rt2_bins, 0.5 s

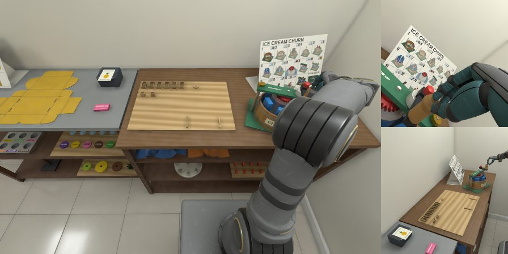R 516 -311 1131, 40 -13 -91, 86 -29 42, 2, tips 13 32 104, 20 46 105, 6 47 105. Base. Head 0 52. Camera 15 158 1543, 61 0 -79, 0 -100 0

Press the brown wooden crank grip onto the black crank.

0 129 127 124 128 128 128 255 131 146 120 126 119 124 127 119 124 128 128 128 128 128
